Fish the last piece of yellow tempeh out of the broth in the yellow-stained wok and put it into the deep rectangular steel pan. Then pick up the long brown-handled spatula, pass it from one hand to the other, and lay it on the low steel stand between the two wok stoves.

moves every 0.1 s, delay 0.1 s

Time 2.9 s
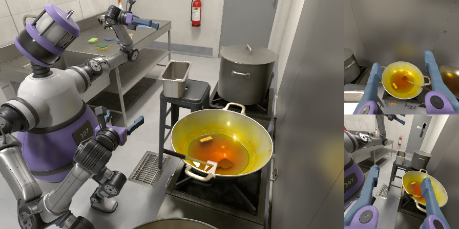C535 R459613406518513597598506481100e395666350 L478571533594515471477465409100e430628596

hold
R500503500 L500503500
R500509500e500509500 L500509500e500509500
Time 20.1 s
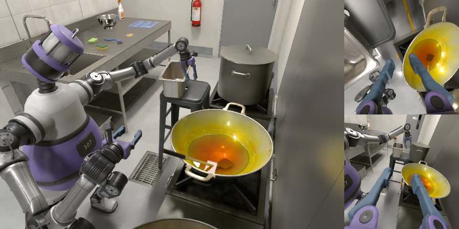C535 R462633411528520594595509470048e395683349 L528662567528595490583470453036e446653585

R511511521492514506500 L508516449492505499500
R511511520492514506500 L508516449492504500500
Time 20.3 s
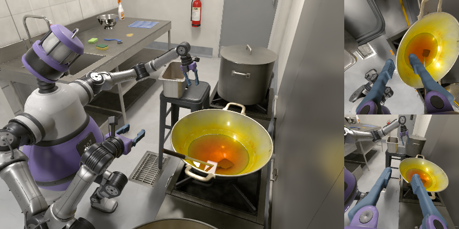C535 R464636416536527589591512460048e395681348 L530666556529594483581467452036e448656582

R511511520492514507500 L508517449492504500500
R512511520493514507500 L508518450492505499500
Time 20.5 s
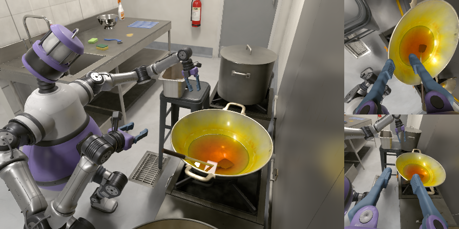C535 R467638420544535583585514449048e396679348 L531669544528593477580464451036e451659579

R511511520493513507500 L508518450492505499500
R510512521492513507500 L508519450493504499500
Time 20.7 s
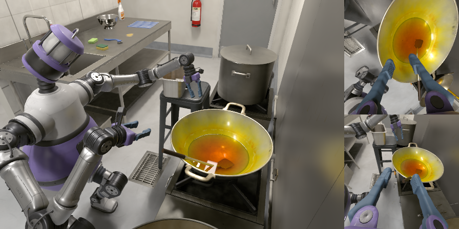C535 R470641425550542576578515440048e399676348 L533673533527591470578461451036e453663575

R511513520492514506500 L507521451493504499500
R511513520492514506500 L507522452492504499500
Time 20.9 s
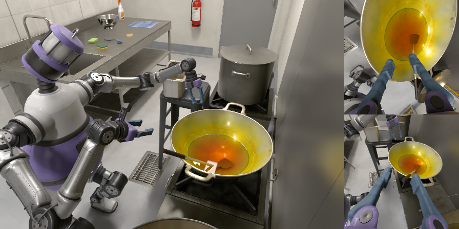C535 R472643429555549568571515432048e403673350 L534677522527590465576458450036e456667570

R510514520492514507500 L507523453492505499500
R510515520492514507500 L507525453492505499500
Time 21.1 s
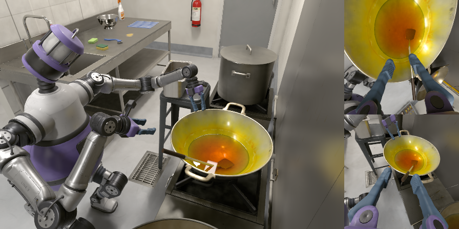C535 R474646434559555559563514423048e407669353 L536682511526587459574454451036e457670565

R510516520492514506500 L507528455493504499500
R510517520492513506500 L506532458493504499500
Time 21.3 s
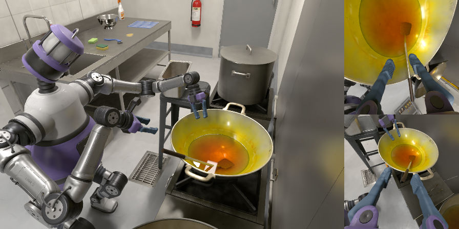C535 R477650438562562549553512416048e411666358 L537688501525584452572451450036e459674560

R510518520493513507500 L505537463493504499500
R510518520493514507500 L505541468494503499500
